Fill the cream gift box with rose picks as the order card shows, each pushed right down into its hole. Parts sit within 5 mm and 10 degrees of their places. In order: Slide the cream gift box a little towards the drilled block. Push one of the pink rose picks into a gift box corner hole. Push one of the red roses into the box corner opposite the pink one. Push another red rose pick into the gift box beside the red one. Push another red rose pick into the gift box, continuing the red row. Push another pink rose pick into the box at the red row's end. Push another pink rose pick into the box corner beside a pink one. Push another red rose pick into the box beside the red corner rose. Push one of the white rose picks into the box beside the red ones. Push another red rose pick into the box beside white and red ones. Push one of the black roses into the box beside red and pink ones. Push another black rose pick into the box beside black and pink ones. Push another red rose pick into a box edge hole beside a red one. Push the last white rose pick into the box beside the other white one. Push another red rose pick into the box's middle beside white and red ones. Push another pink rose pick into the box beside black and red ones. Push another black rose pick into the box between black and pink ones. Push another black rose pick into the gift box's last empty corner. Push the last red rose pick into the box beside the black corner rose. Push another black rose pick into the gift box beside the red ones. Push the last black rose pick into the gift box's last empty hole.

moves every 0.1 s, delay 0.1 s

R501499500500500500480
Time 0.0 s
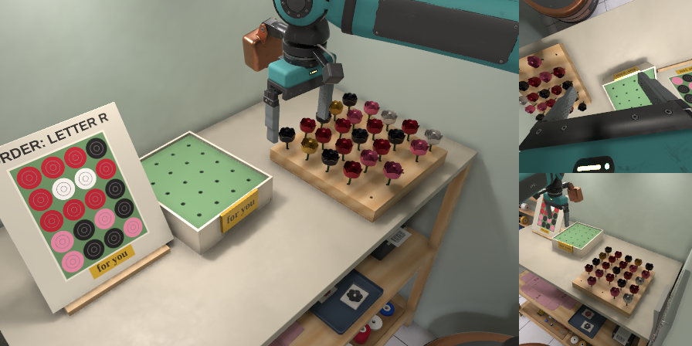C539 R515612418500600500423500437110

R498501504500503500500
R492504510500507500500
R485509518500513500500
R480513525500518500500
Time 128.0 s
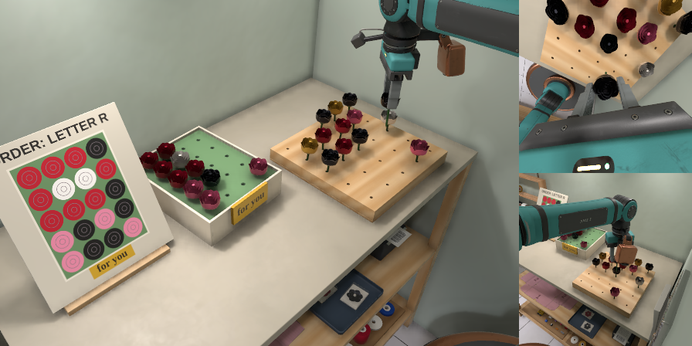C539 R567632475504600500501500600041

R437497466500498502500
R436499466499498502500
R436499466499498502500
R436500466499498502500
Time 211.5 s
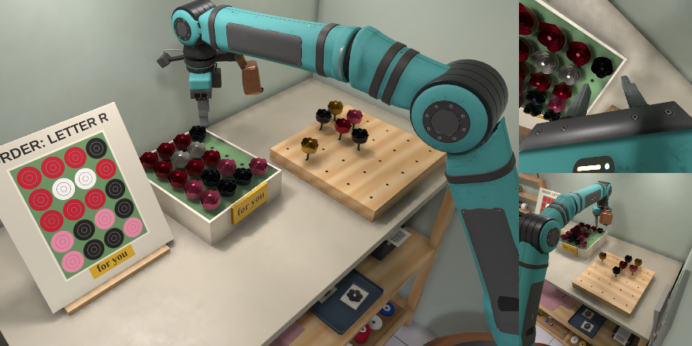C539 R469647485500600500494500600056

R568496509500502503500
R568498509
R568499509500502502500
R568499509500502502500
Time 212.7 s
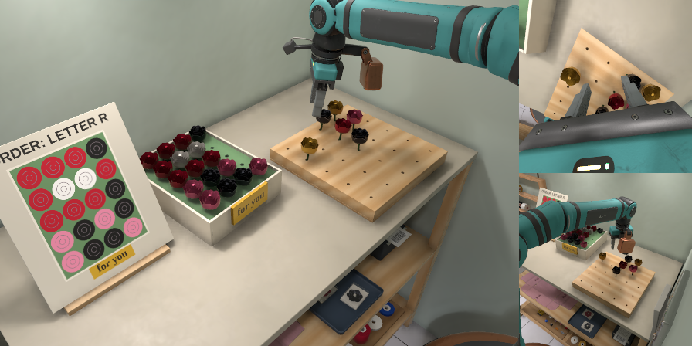C539 R537647493491600500501500600056

R541518504
R524520502
R510515500
hold
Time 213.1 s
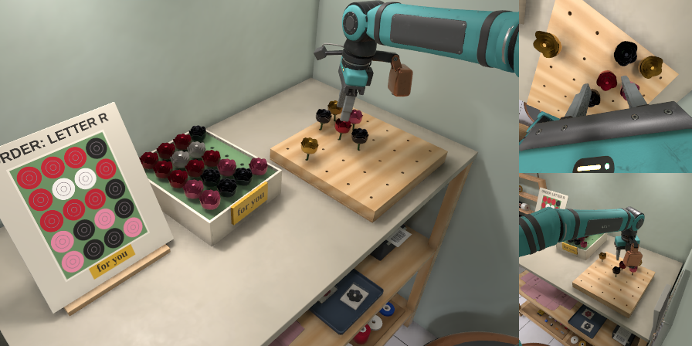C539 R550652494490600500502500600056

hold
hold
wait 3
R499499499
hold
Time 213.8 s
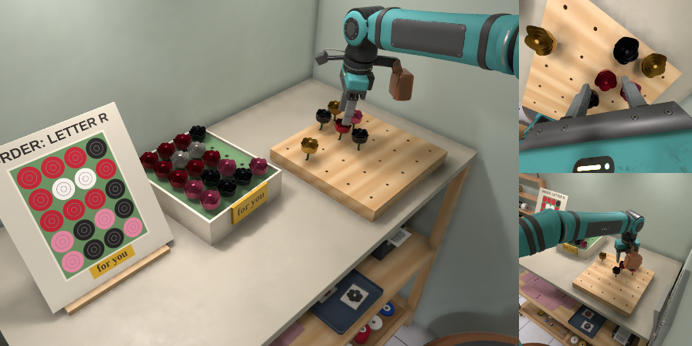C539 R551654494491600500502500600056

hold
hold
R500504499
R500509499
R500516499
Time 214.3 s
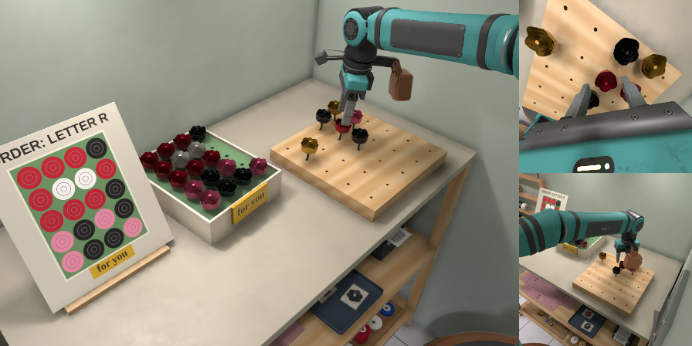C539 R551655494491600500502500600056

R500519499
R500517499
R500511499
hold
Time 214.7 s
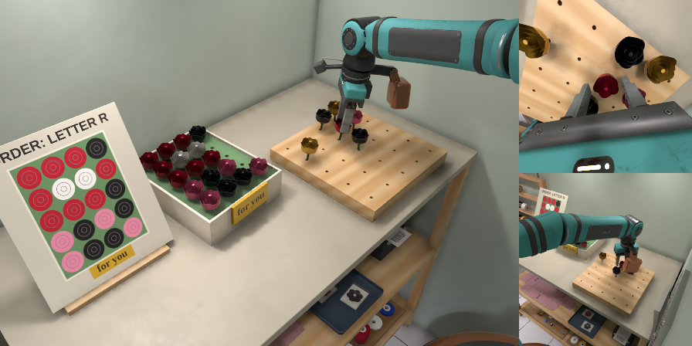C539 R551661494491600500502500600056

hold
hold
R500499499500500500482
hold
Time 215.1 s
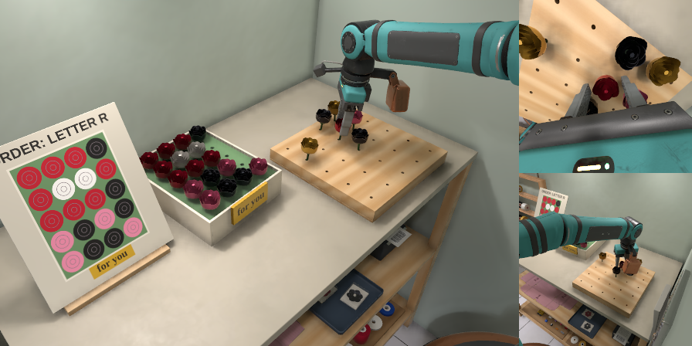C539 R551662494491600500502500600050

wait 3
R500499499500500500496
hold
hold
R501490499
R501479499
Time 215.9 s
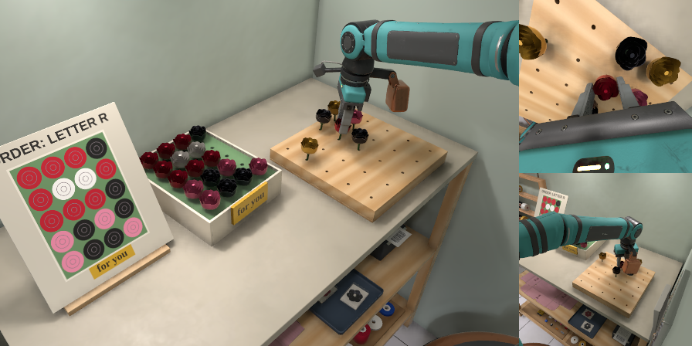C539 R551662494491600500502500600041

R500461499
R497448499
R490439497
R481439494
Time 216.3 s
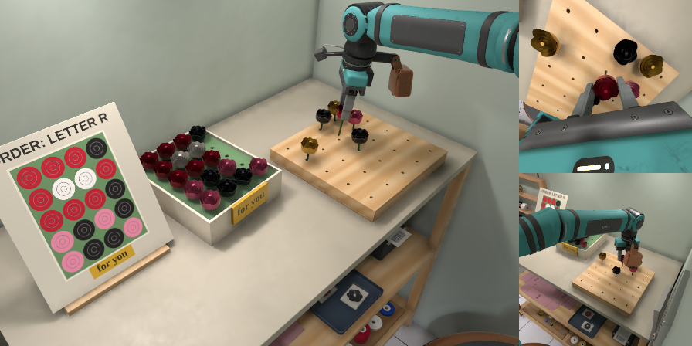C539 R550649494491600500502500600041

R466449490500499499500
R453463487
R441478484500498498500
R436490483500498498500
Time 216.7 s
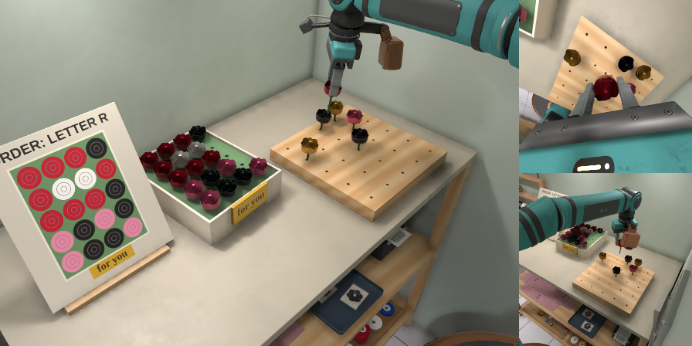C539 R538633491492600500501500600041

R434496482500497498500
R434498482500497498500
R434498482500497498500
R434499482500498498500
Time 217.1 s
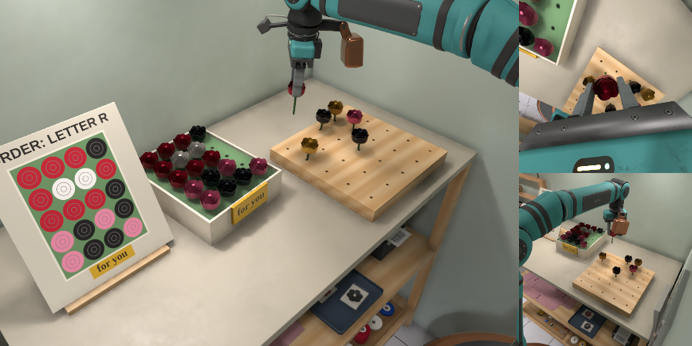C539 R513631486496600500497500600041

R434499482500498498500
R435499482500498498500
R435498482500498498500
R436500483500498499500
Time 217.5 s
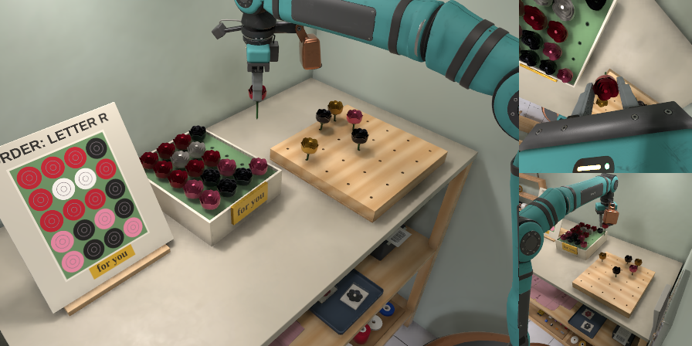C539 R490631480499600500495500600041

R439505484
R446511485500499500500
R461517489
R478519493
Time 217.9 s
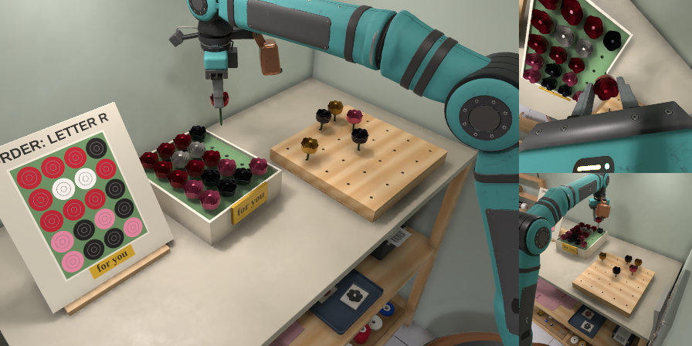C539 R471635475501600500494500600041

R492514498
R499507499
hold
hold
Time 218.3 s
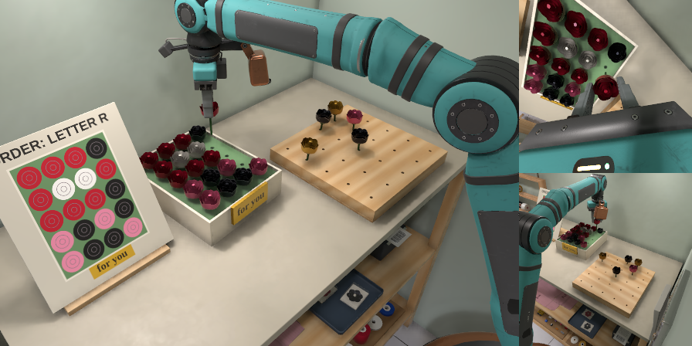C539 R468639475500600500494500600041

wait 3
R502498501
R503498501
hold
R502498500
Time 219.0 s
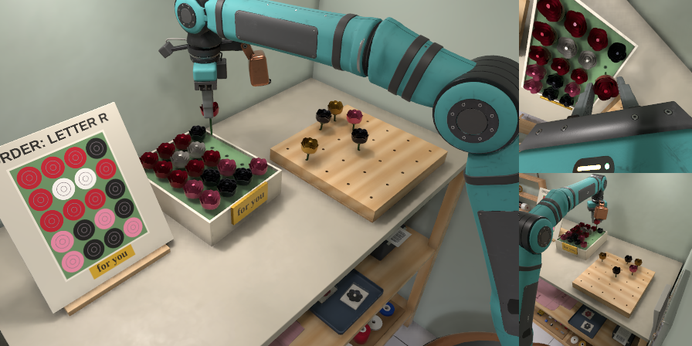C539 R469639475500600500494500600041

hold
hold
R501507500
R500515500
R500522500
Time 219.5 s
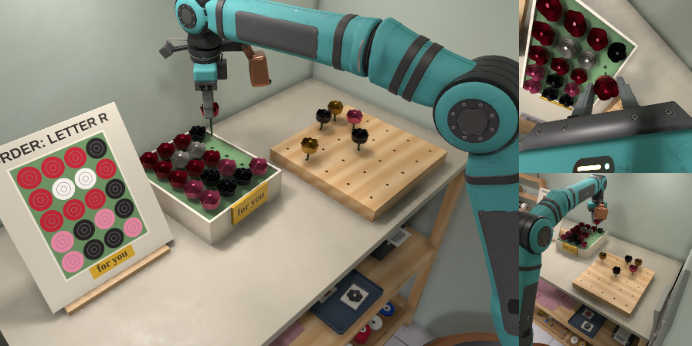C539 R468641475500600500494500600041

R500524499
R501526499
R502529499
R502531500
